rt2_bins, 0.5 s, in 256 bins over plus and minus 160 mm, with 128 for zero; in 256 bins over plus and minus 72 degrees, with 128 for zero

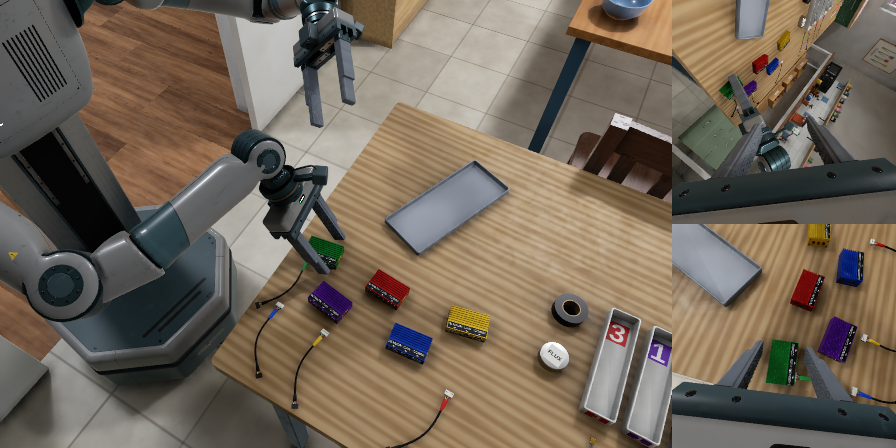R 655 191 23, 44 13 -89, 29 -96 0, 71. L 557 326 235, 68 -67 -28, 60 30 74, 77. Camera 991 -184 866, -36 43 -83, 78 63 -2

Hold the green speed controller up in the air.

0 128 128 128 128 128 128 184 128 128 128 128 128 128 102
